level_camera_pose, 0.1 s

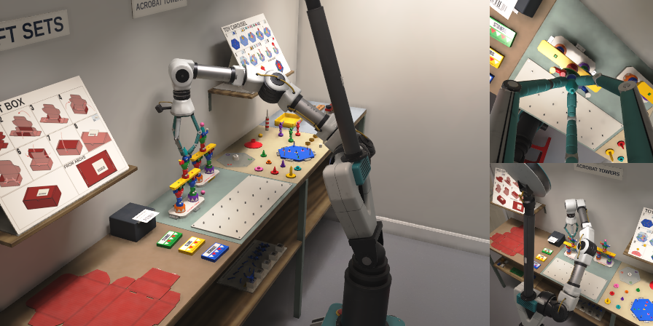R -217 778 1863, 0 100 -1, 31 1 95, 16, tips 0 -13 199, 12 7 199, -13 8 199. Camera 1002, 0 40 91, 100 0 0
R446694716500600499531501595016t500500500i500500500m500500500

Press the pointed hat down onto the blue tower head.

R446695716500600500542500591001t500506498i490497497m508495497
